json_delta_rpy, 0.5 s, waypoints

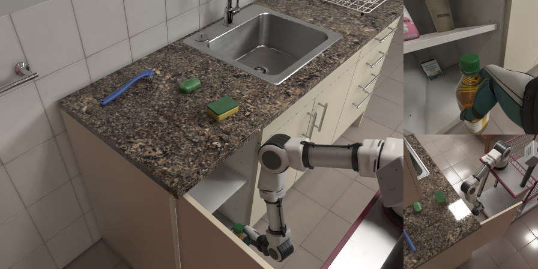R 737 74 389, 48 46 -74, 69 -72 0, 78, tips 14 5 124, 21 98 125, 4 99 126, -13 95 122. Camera 271 755 1728, 50 -54 -68, -73 -68 0

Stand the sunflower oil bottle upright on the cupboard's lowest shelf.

{"arm": {"position": {"x": 5.5, "y": -11.0, "z": -22.3}, "rotation": {"roll": -0.2, "pitch": 0.1, "yaw": -0.2}, "grip": 0.66, "thumb": {"thumb_x": 4.4, "thumb_y": 41.0, "thumb_z": -7.0}, "index": {"index_x": -1.0, "index_y": -17.0, "index_z": 2.0}, "middle": {"middle_x": 0.8, "middle_y": -15.2, "middle_z": -0.1}, "ring": {"ring_x": 2.1, "ring_y": -9.1, "ring_z": 0.2}}}
